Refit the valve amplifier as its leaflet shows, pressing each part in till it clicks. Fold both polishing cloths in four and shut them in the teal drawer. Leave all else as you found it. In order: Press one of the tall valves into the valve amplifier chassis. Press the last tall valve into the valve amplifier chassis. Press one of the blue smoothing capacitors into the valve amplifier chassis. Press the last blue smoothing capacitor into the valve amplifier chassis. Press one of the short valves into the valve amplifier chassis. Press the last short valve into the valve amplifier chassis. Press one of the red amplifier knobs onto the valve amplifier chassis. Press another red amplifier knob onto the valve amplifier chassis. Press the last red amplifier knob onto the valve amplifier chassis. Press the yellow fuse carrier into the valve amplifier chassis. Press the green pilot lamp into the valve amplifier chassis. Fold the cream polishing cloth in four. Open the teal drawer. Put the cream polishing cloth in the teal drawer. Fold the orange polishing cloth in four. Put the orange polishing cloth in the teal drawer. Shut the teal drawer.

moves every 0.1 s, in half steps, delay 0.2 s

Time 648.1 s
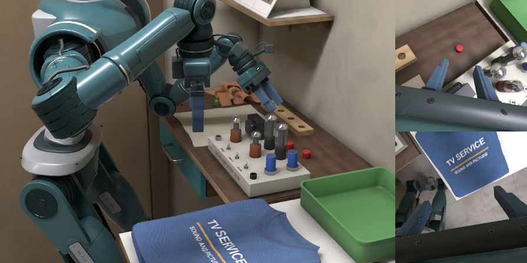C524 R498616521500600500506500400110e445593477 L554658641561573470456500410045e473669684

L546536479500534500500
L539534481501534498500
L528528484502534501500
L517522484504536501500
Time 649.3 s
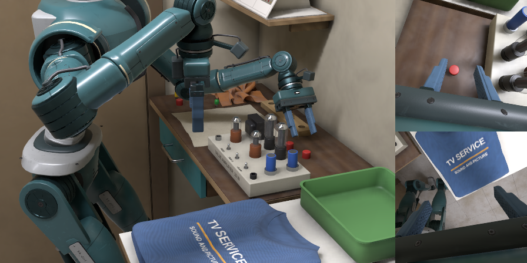C524 R498616521500600500506500400110e445593477 L573676630520575438405500469048e493656685

L503504497502508501500
L500502500
L500500500500500500500
hold
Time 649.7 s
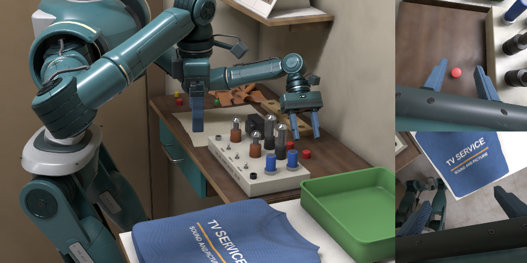C524 R498616521500600500506500400110e445593477 L574678629512576437402500481048e497653684

L500504500
L500512500
L503522499500500500497
L503532499500500500497
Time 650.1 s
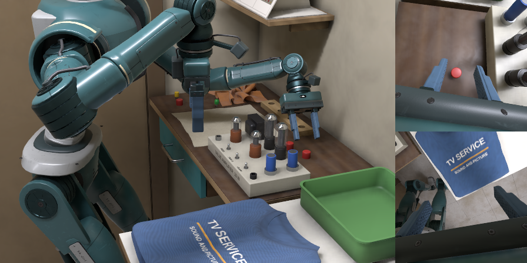C524 R498616521500600500506500400110e445593477 L574678629512577437402500482048e497653684

L503538499
L503540499
L501536498
L501528498
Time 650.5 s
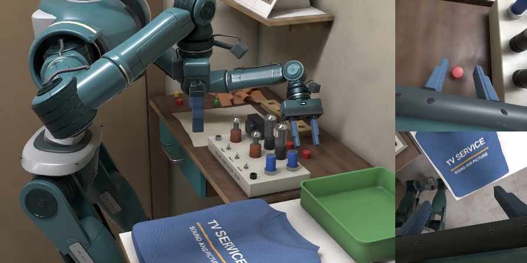C524 R498616521500600500506500400110e445593477 L575684629512577437402500482045e497654683

L501518498
hold
L500502500
hold
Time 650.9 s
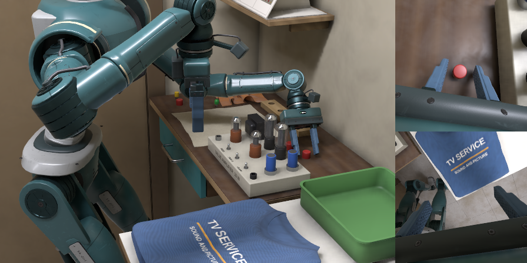C524 R498616521500600500506500400110e445593477 L575690628512577437402500482045e496655681

hold
L500500500500500500460
L500500500500500500460
L500500500500500500460
hold
